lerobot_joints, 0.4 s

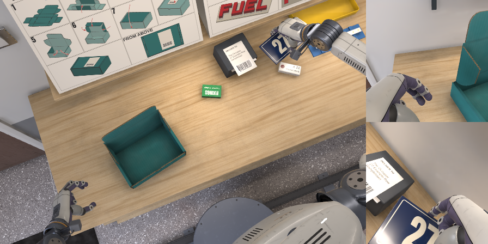R joints 41 73 -53 90 70 -43 9, 567 -462 108, 1 -1 -100, 99 13 1, 59, tips 15 -3 125, 15 96 126, 6 45 62, -10 42 56, -22 42 51. L joints 3 89 -27 106 119 -26 -2, 471 367 153, -3 -54 -84, -100 6 0, 50, tips 15 -14 125, 23 -79 125, 6 -80 125, -9 -40 66, -21 -39 60. Torso joints 795. Base. Camera 253 139 1332, 21 -12 -97, -54 -84 -1
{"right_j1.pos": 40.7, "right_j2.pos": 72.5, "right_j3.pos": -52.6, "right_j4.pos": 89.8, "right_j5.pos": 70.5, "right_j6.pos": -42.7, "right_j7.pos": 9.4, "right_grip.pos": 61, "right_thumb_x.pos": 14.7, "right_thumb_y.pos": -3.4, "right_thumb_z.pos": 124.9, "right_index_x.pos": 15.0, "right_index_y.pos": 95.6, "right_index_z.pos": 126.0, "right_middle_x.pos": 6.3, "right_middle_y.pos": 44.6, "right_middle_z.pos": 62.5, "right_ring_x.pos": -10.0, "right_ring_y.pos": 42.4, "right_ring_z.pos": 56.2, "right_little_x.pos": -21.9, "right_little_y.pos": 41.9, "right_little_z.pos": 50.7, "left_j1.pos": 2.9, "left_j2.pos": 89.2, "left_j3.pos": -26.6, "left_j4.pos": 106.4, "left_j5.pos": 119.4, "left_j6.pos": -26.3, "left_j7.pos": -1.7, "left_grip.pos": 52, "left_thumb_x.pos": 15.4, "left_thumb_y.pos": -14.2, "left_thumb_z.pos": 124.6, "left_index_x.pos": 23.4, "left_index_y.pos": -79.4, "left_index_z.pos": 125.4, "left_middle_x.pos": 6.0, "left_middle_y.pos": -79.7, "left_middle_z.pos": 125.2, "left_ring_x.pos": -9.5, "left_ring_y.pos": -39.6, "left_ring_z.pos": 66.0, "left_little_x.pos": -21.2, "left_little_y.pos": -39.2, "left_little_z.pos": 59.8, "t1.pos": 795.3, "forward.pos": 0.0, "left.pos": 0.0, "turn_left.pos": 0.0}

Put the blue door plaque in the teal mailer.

{"right_j1.pos": 39.0, "right_j2.pos": 72.3, "right_j3.pos": -52.3, "right_j4.pos": 109.4, "right_j5.pos": 53.1, "right_j6.pos": -51.5, "right_j7.pos": 34.2, "right_grip.pos": 45, "right_thumb_x.pos": 16.2, "right_thumb_y.pos": 24.1, "right_thumb_z.pos": 125.8, "right_index_x.pos": 16.2, "right_index_y.pos": 69.0, "right_index_z.pos": 126.6, "right_middle_x.pos": 6.3, "right_middle_y.pos": 44.6, "right_middle_z.pos": 62.4, "right_ring_x.pos": -10.4, "right_ring_y.pos": 41.9, "right_ring_z.pos": 56.7, "right_little_x.pos": -21.2, "right_little_y.pos": 41.1, "right_little_z.pos": 51.2, "left_j1.pos": 3.0, "left_j2.pos": 89.1, "left_j3.pos": -26.6, "left_j4.pos": 106.3, "left_j5.pos": 119.1, "left_j6.pos": -26.5, "left_j7.pos": -1.5, "left_grip.pos": 52, "left_thumb_x.pos": 15.4, "left_thumb_y.pos": -14.4, "left_thumb_z.pos": 124.6, "left_index_x.pos": 23.3, "left_index_y.pos": -79.6, "left_index_z.pos": 125.7, "left_middle_x.pos": 6.0, "left_middle_y.pos": -79.7, "left_middle_z.pos": 125.2, "left_ring_x.pos": -9.5, "left_ring_y.pos": -39.6, "left_ring_z.pos": 65.6, "left_little_x.pos": -21.1, "left_little_y.pos": -39.2, "left_little_z.pos": 59.8, "t1.pos": 795.2, "forward.pos": 0.0, "left.pos": 0.1, "turn_left.pos": 0.0}
